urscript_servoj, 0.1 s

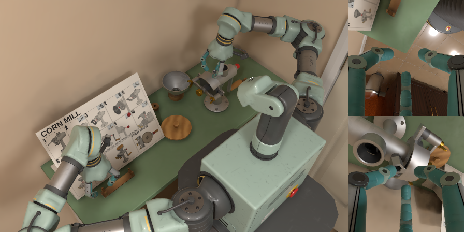R joints 89 62 -76 115 -124 114 106, 455 -298 240, 13 12 -99, -1 99 12, 33, tips 0 -26 147, 20 12 147, -20 12 147. L joints 84 66 -74 131 -127 124 -99, 357 298 211, -1 0 -100, -52 -85 0, 45, tips 0 30 146, 26 -15 147, -26 -15 147. Torso joints 384. Base. Camera -187 478 1227, 46 -41 -79, -67 -75 0
servoj([1.5579, 1.0754, -1.3197, 2.0142, -2.1638, 1.9840, 1.8561]) # right
rq_move(196) # right
set_thumb([0.000, -0.026, 0.147]) # right
set_index([0.020, 0.012, 0.147]) # right
set_middle([-0.020, 0.012, 0.147]) # right
servoj([1.4665, 1.1535, -1.2875, 2.2946, -2.2241, 2.1615, -1.7294]) # left
rq_move(175) # left
set_thumb([0.000, 0.030, 0.146]) # left
set_index([0.026, -0.015, 0.147]) # left
set_middle([-0.026, -0.015, 0.147]) # left
set_torso([0.384])
set_base([0.000, 0.000, 0.0000])

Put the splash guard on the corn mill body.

servoj([1.5357, 1.0705, -1.3141, 2.0163, -2.1565, 1.9593, 1.8672]) # right
rq_move(225) # right
set_thumb([0.000, -0.002, 0.136]) # right
servoj([1.4648, 1.1564, -1.2881, 2.2905, -2.2237, 2.1585, -1.7346]) # left
set_index([0.027, -0.016, 0.147]) # left
set_middle([-0.026, -0.016, 0.147]) # left
